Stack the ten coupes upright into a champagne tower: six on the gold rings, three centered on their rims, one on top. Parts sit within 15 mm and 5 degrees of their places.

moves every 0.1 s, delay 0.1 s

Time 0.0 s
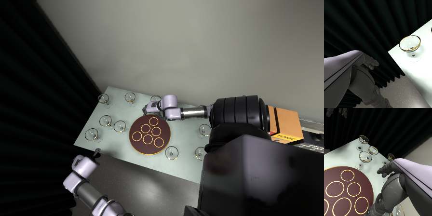C562 R484698339500600500404500526096t515488623i526605624m505606625r484606622l460602603e587636318 L390713269500600500596500474096t515512623i526395624m505394625r484394622l460398603e470637209 E425562

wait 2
Rr501490501l500498501
Rr504458494l505476507
Rr505436467l511447495
Rr504447447l512439468
Rr501475456l508459453
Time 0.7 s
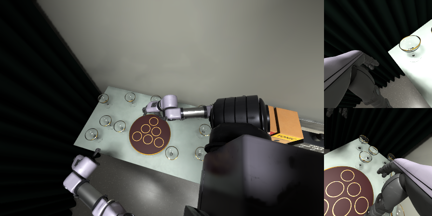C562 R484698339500600500404500526096t515488623i526605624m505606625r487565615l466577610e587636318 L390713269500600500596500474096t515512623i526395624m505394625r484394622l460398603e470637209 E425562

Rr500495477l502487464
Rr500499493l499501484
Rr500500495l500501494
Rr500501496l500500496
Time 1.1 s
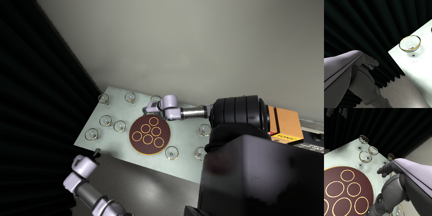C562 R484698339500600500404500526096t515488623i526605624m505606625r489539570l473537564e587636318 L390713269500600500596500474096t515512623i526395624m505394625r484394622l460398603e470637209 E425562

Lr501511501l500502501
Lr504542494l505524507
Lr505564467l511553495
Lr504553447l512561468
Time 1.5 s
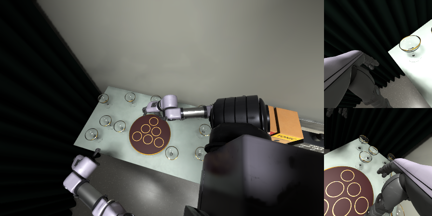C562 R484698339500600500404500526096t515488623i526605624m505606625r489540566l473537560e587636318 L390713269500600500596500474096t515512623i526395624m505394625r485408623l461403606e470637209 E425562

Lr501525456l508541453
Lr500504477l502513464
Lr500501493l499499484
Lr500500495l500499494
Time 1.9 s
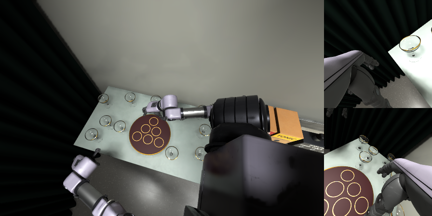C562 R484698339500600500404500526096t515488623i526605624m505606625r489540566l473537560e587636318 L390713269500600500596500474096t515512623i526395624m505394625r489460572l473464566e470637209 E425562

R497494499 L495500496500499503500r500499496l500500496
R493484497 L487501489500497507500
R486477494 L478501481500495510500
R479474491 L471500476501495514500
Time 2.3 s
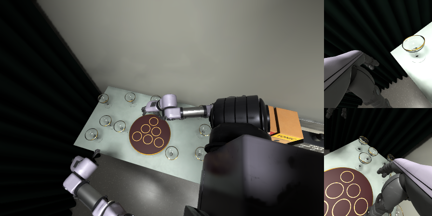C562 R483695338500600500404500526096t515488623i526605624m505606625r489540566l473537560e586636319 L387713267495600500597505476096t515512623i526395624m505394625r489460566l473463560e470638208 E425562

R473473488 L467498472502495517500
R471475487 L470497470502496517500
R470477486 L472496469502498517500
R470478486 L473495467503499518500
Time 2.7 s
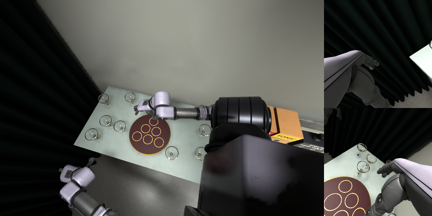C562 R472683333500600500404500527096t515488623i526605624m505606625r489540566l473537560e575645314 L372712255472596501595528483096t515512623i526395624m505394625r489460566l473463560e469640203 E425562

R473482488 L476494466503501518500
R476487490 L480494464503503517500
R484493493 L486494464503505514500
L490494466503507512500
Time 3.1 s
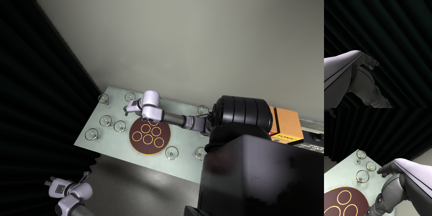C562 R460675328500600500404500526096t515488623i526605624m505606625r489540566l473537560e557655302 L361709240448585506584552484096t515512623i526395624m505394625r489460566l473463560e469643195 E425562

L496497467503509509500
L500497467502510507500
L503498472501509505500e510509479
L504499482501506502500e511507494
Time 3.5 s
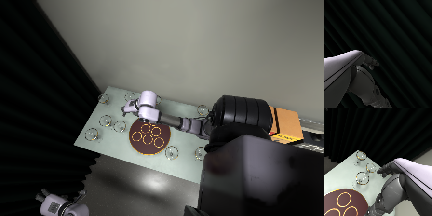C562 R458675327500600500404500526096t515488623i526605624m505606625r489540566l473537560e554656300 L358707225437576517572565476096t515512623i526395624m505394625r489460566l473463560e472648183 E425562

R500500501 L504499489500504500500e509505498
L504499489500504500500e507504494
L503498487500504501500
L506499483499505500500
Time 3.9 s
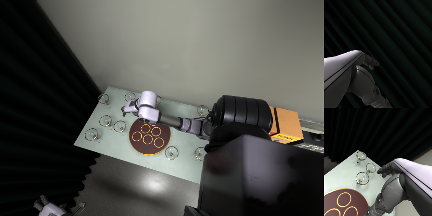C562 R458675327500600500404500526096t515488623i526605624m505606625r489540566l473537560e554656300 L359706219438575523569566470096t515512623i526395624m505394625r489460566l473463560e476650180 E425562

L512499475498508498500
L520500468497511494500
L525498461495511491500
L529496460494509488500
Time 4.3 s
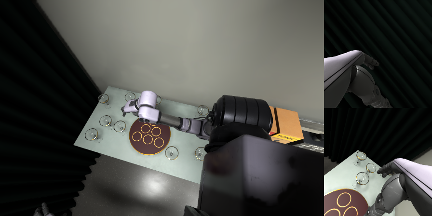C562 R458675327500600500404500526096t515488623i526605624m505606625r489540566l473537560e554656300 L365706209444578528567563460096t515512623i526395624m505394625r489460566l473463560e482653172 E425562

L533493462493507486500
L533489465492504485500
L533485469491500485500
L534480472491497485500
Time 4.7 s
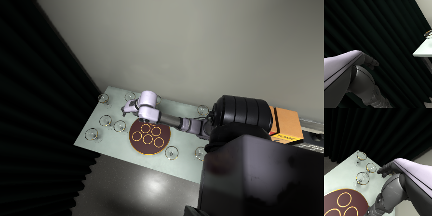C562 R458675327500600500404500526096t515488623i526605624m505606625r489540566l473537560e554656300 L380703192464590524572543446096t515512623i526395624m505394625r489460566l473463560e493656158 E425562

L535476475492494486500
L533473479493491487500
L534469482493488488500
L534467485494487489500
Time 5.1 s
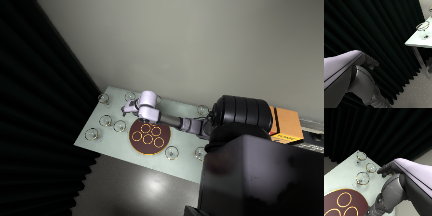C562 R458675327500600500404500526096t515488623i526605624m505606625r489540566l473537560e554656300 L396693180482598510584520449096t515512623i526395624m505394625r489460566l473463560e504656150 E425562

L533467489496486490500
L530469492498487491500
L525475495499489493500
L517484497499492496500
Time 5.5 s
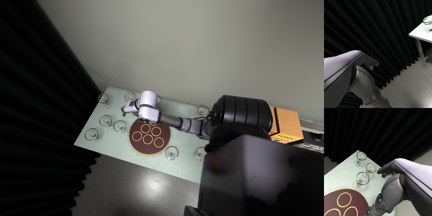C562 R458675327500600500404500526096t515488623i526605624m505606625r489540566l473537560e554656300 L411679174496600501594504467096t515512623i526395624m505394625r489460566l473463560e511656147 E425562

L508493500
hold
hold
hold
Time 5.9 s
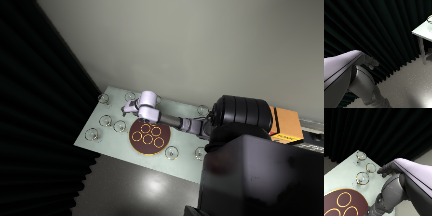C562 R458675327500600500404500526096t515488623i526605624m505606625r489540566l473537560e554656300 L416674173499600500597501474096t515512623i526395624m505394625r489460566l473463560e513656148 E425562

hold
hold
B502502496
B507506488
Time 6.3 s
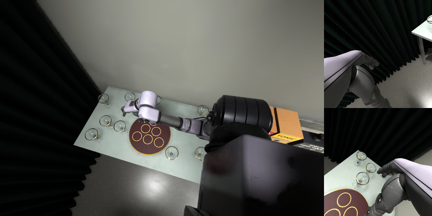C562 R458675327500600500404500527096t515488623i526605624m505606625r489540566l473537560e554656300 L416675173499600500596500474096t515512623i526395624m505394625r489460566l473463560e512656148 E425562

B512510479
B517513470
B521517462
B525520454
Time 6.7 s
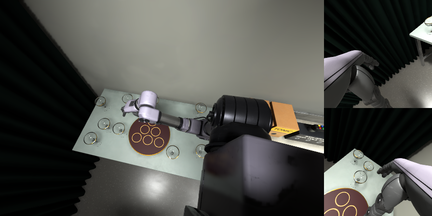C562 R459670326500600500404500528096t515488623i526605624m505606625r489540566l473537560e555651298 L415670173500600500596500472096t515512623i526395624m505394625r489460566l473463560e513651146 E425562

B529523448
B534526440
B536528436
B540530430
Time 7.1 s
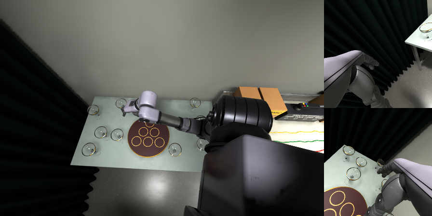C562 R459671329500600500404500529096t515488623i526605624m505606625r489540566l473537560e555652301 L413671176499600500596500471096t515512623i526395624m505394625r489460566l473463560e513652149 E425562

B543531426
B543532425
R500500501 B545534421
B545533421
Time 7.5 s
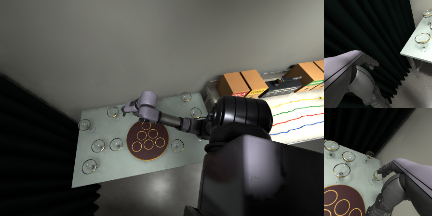C562 R458671329500600500405500530096t515488623i526605624m505606625r489540566l473537560e553652300 L410671176500600500595500470096t515512623i526395624m505394625r489460566l473463560e511652148 E425562

B546533420
B546534420
B546534420
B543532425
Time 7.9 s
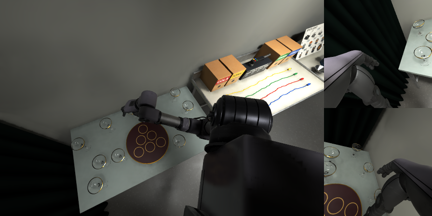C562 R457672327500600500405500533096t515488623i526605624m505606625r489540566l473537560e551653294 L405671176499600499595500468096t515512623i526395624m505394625r489460566l473463560e500653145 E425562

B541530428
B538529432
B535527438
B533525442
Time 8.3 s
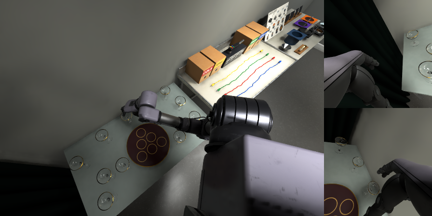C562 R460668333500600500404500530096t515488623i526605624m505606625r489540566l473537560e556649304 L413668180500600500596500471096t515512623i526395624m505394625r489460566l473463560e513649152 E425562

B528522450
B524519457
B519515465
B515512472
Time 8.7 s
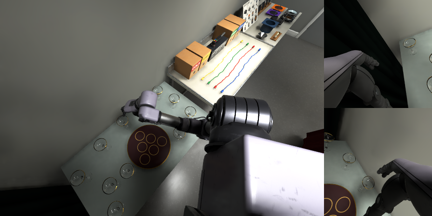C562 R459671328500600500404500528096t515488623i526605624m505606625r489540566l473537560e555652301 L415671175500600500596500472096t515512623i526395624m505394625r489460566l473463560e513652149 E425562

B511509481
B506505490
hold
hold
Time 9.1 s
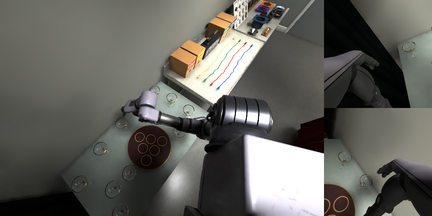C561 R458672324500600500404500528096t515488623i526605624m505606625r489540566l473537560e554653296 L414672171499600500596500473096t515512623i526395624m505394625r489460566l473463560e511653144 E425562

hold
hold
E501500
E513501
E538504
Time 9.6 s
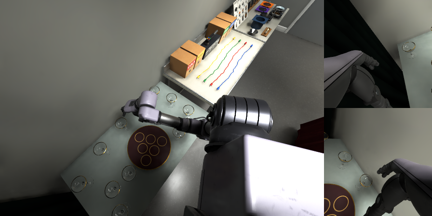C561 R458672324500600500404500527096t515488623i526605624m505606625r489540566l473537560e554653296 L414672171499600500596501473096t515512623i526395624m505394625r489460566l473463560e511653144 E426562

E570507
E602510
E627512
E644514
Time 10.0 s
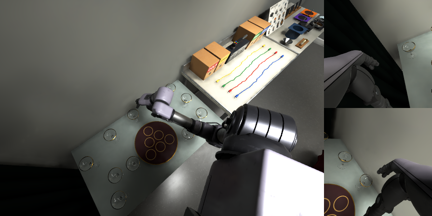C563 R478668336500600500411500545096t515488623i526605624m505606625r489540566l473537560e567650291 L407668193499600500589501455096t515512623i526395624m505394625r489460566l473463560e497650149 E444564

E649515
E642514
E625512
E598510
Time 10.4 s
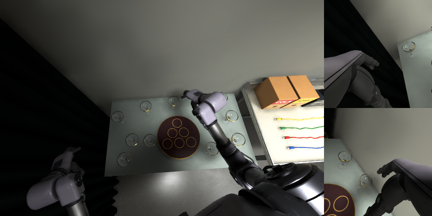C566 R542668329500600500453500588096t515488623i526605624m505606625r489540566l473537560e588649241 L401668253499600500547501412096t515512623i526395624m505394625r489460566l473463560e449649166 E476567

E564506
hold
hold
hold
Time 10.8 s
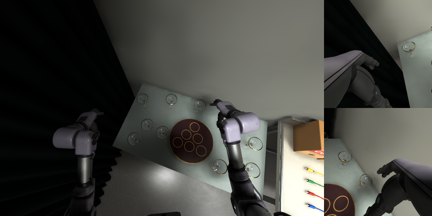C568 R574669309500600500491500600096t515488623i526605624m505606625r489540566l473537560e581650210 L414669295500600500509501400096t515512623i526395624m505394625r489460566l473463560e424650195 E496569

hold
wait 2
R500499500
R500492500
R500488500
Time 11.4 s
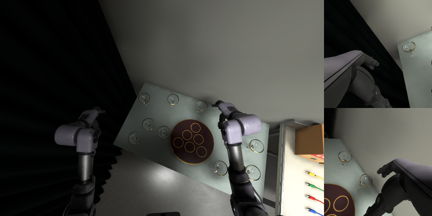C568 R575669307500600500494500600096t515488623i526605624m505606625r489540566l473537560e581650207 L416669297500600500506501400096t515512623i526395624m505394625r489460566l473463560e423650197 E497569

R500498501
R500510500
R500510499
R500504500
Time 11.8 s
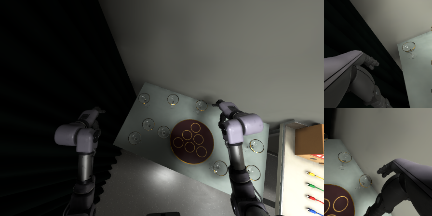C568 R575668307500600500494500600096t515488623i526605624m505606625r489540566l473537560e581650208 L416669297500600501506501400096t515512623i526395624m505394625r489460566l473463560e423650197 E497569

hold
hold
B499499501
B495492504
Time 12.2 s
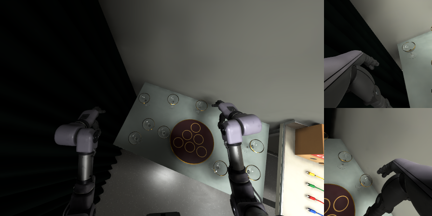C568 R575669307500600500494500600096t515488623i526605624m505606625r489540566l473537560e580650207 L416669297500600501506501400096t515512623i526395624m505394625r489460566l473463560e423650197 E497569

B489478510
B483465517
B478457522
B477455522
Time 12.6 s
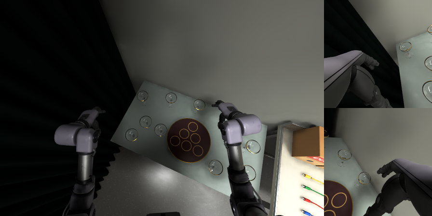C569 R579669303500600500494500600096t515488623i526605624m505606625r489540566l473537560e581650204 L419669293500600500506500400096t515512623i526395624m505394625r489460566l473463560e423650195 E497569

B480460520
B485471515
B492486508
hold
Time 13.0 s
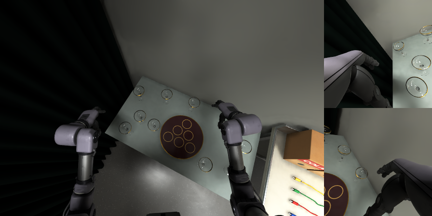C569 R578669308500600500494500600096t515488623i526605624m505606625r489540566l473537560e582650209 L418669297500600501507501400096t515512623i526395624m505394625r489460566l473463560e424650199 E497569

hold
hold
hold
hold
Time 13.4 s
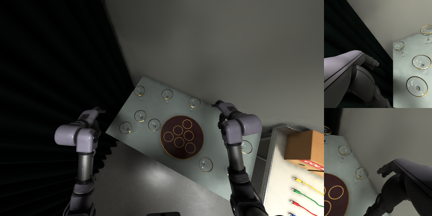C569 R577669308500600500494500600096t515488623i526605624m505606625r489540566l473537560e582650209 L417669298500600501506501400096t515512623i526395624m505394625r489460566l473463560e425650199 E497569

R497504510500498500500
R494510519500497500500
R492518526500496500500
R492526529500495500500
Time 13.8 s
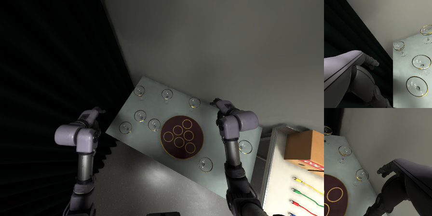C569 R575672314500600500491500600096t515488623i526605624m505606625r489540566l473537560e579651213 L417669298500600501506501400096t515512623i526395624m505394625r489460566l473463560e425650199 E497569

R492531530500495500500
R491533530501495500500
R491534531501495500500
R491534530501495500500
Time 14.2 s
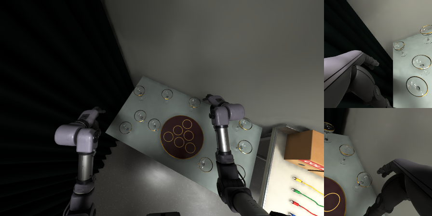C569 R571686327500600499483500598096t515488623i526605624m505606625r489540566l473537560e571652223 L417669298500600501506501400096t515512623i526395624m505394625r489460566l473463560e425650199 E497569

R492534530501495499500
R491536530500495500500
R491535529500496500500
R493535528501496499500
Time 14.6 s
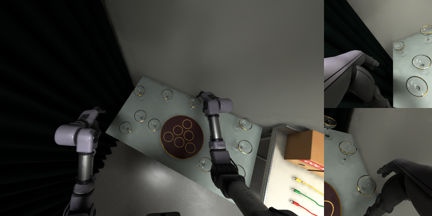C569 R567702340500600499475501597096t515488623i526605624m505606625r489540566l473537560e566650236 L417669298500600501506501400096t515512623i526395624m505394625r489460566l473463560e425650199 E497569

R493534526501496500500
R494531524501496500500
R496524519501497500500
R497518512
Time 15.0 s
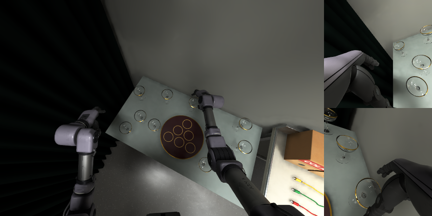C569 R564716351500600499469500595096t515488623i526605624m505606625r489540566l473537560e562644252 L417669298500600501506501400096t515512623i526395624m505394625r489460566l473463560e425650199 E497569

R498511506
R499504502500499499500
R500500500
R500500499500500500500
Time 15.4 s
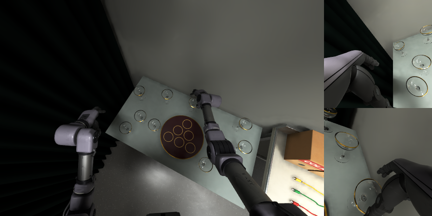C569 R564720354500600500468500595096t515488623i526605624m505606625r489540566l473537560e561640258 L417669298500600501506501400096t515512623i526395624m505394625r489460566l473463560e425650199 E497569

R500502499
R501510500
R501518500
R500520500
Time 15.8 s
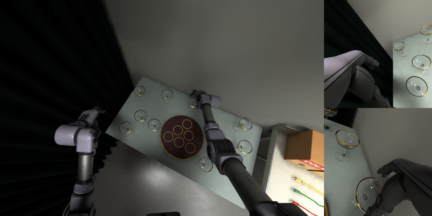C569 R564723353500600500468500595096t515488623i526605624m505606625r489540566l473537560e561639259 L417669298500600500506501400096t515512623i526395624m505394625r489460566l473463560e425650199 E497569

R500517500
R500510500
hold
hold
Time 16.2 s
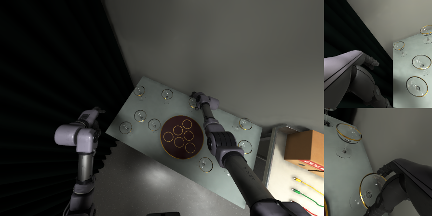C569 R564729353500600500468500595096t515488623i526605624m505606625r489540566l473537560e561634266 L417669298500600501506501400096t515512623i526395624m505394625r489460566l473463560e425650199 E497569

R500500500
hold
Rt500502501i500499501m500498500
Rt500505501i500495501m500495500
Rt500508501i499492501m500492500
Rt500510501i499491500m500490500
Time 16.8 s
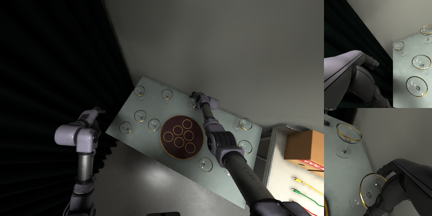C569 R564729353500600500468500595096t515490624i526603625m505604625r489540566l473537560e561634267 L417669298500600500506501400096t515512623i526395624m505394625r489460566l473463560e425650199 E497569

Rt500505501i501505499m500489500
Rt500505501i501505498m500500501
Rt500509502i500500501m500500501r500500497l500500498
Rt500517502i500493502m500497500l500500497
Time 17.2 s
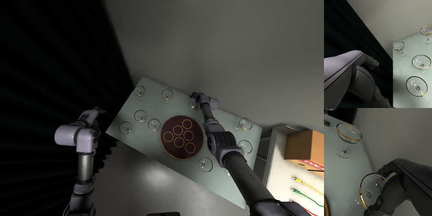C569 R564729353500600500468500595088t515496625i526602626m505595625r489540566l473537560e561634266 L417669298500600500506501400096t515512623i526395624m505394625r489460566l473463560e425650199 E497569

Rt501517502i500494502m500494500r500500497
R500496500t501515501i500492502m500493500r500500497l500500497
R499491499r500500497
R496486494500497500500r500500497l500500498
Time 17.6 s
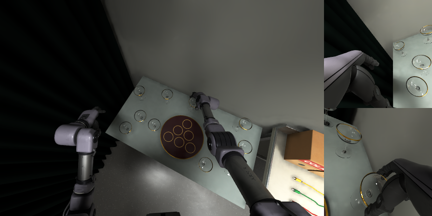C569 R564728353500600500468500595083t515501626i525600626m505597626r489540563l473537557e561635265 L417669298500600501506501400096t515512623i526395624m505394625r489460566l473463560e425650199 E497569

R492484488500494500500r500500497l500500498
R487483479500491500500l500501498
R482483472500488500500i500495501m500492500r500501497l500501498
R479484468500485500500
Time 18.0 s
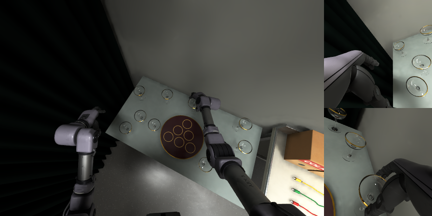C569 R560721348500600500460501592082t515501625i525598627m505597626r489540559l473537554e561643253 L417669298500600500506500400096t515512623i526395624m505394625r489460566l473463560e425650199 E497569

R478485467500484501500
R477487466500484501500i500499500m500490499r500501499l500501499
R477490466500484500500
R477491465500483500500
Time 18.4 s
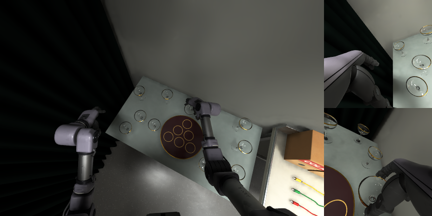C569 R551715333500600500441500580081t515501625i525596627m505597626r488541557l473538553e559650237 L417669298500600500506500400096t515512623i526395624m505394625r489460566l473463560e424650199 E497569

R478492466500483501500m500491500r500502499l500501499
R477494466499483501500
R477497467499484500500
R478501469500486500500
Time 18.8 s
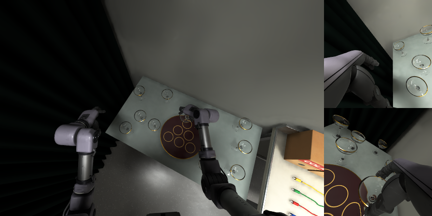C569 R541712317500600500422500563081t515501625i525596627m505597626r488543556l472540551e555652225 L417669298500600500506500400096t515512623i526395624m505394625r489460566l473463560e425650199 E497569

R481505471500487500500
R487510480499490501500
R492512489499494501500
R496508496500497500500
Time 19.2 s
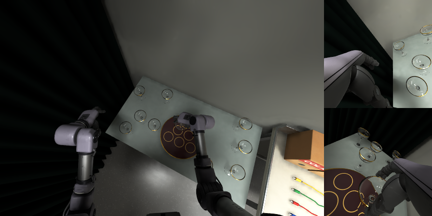C569 R533714305500600500412500547081t515501625i525596627m505597626r488543556l472540551e550653218 L417669298500600500506500400096t515512623i526395624m505394625r489460566l473463560e425650199 E497569

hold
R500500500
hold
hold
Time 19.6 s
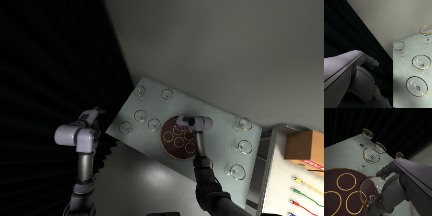C569 R532716304500600500410500544081t515501625i525595627m505597626r488543556l472540551e549653218 L417669298500600500506501400096t515512623i526395624m505394625r489460566l473463560e425650199 E497569

R501500501498500502500
R501502501496500504500
R502503501494500506500t500513501i501500500
R502504501493500508500
